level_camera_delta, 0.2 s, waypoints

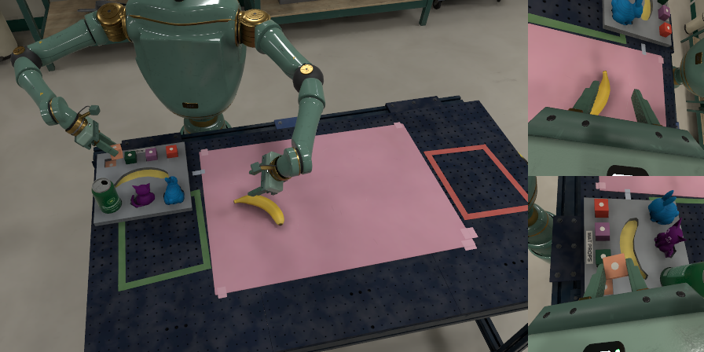R -497 1072 1003, 63 78 -1, 29 -25 -92, 35. L -41 1061 851, -59 76 26, 4 -29 96, 58. Base. Camera 1170, -1 77 64, 100 1 0

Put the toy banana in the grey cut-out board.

R479512506514506502490 L514513497486514506500 B500500500
